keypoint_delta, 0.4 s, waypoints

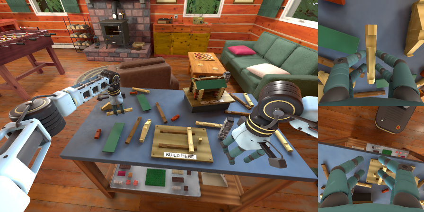R 249 385 208, 1 100 1, -99 1 -11, 32, tips 19 -24 131, 19 24 131, -19 24 131, -19 -24 131. L -228 503 544, -2 100 7, -26 -7 96, 16, tips 19 16 131, 19 -17 131, -19 -16 131, -19 16 131. Base. Head 13 40. Camera 574, 0 65 76, 100 0 0

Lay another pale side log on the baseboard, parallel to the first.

R500500500496500500505500501t500500500i500500500m500500500r500499500 L605482444489502475499499514t500490496i500516493m500515494r500485494
